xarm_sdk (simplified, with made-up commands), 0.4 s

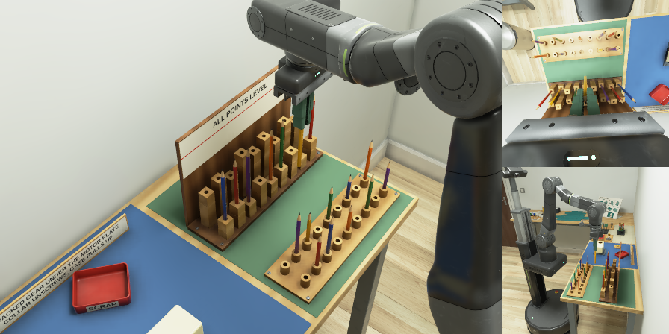R 542 -99 244, -1 0 -100, -23 97 0, 6. Base. Camera -34 456 890, 57 -44 -69, -61 -79 -1
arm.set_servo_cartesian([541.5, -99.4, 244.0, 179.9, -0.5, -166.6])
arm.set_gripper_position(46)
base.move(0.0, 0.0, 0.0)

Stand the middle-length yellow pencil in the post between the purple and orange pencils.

arm.set_servo_cartesian([602.2, -58.2, 207.1, 179.8, -0.1, -166.6])
arm.set_gripper_position(0)
base.move(-0.1, 0.0, 0.0)
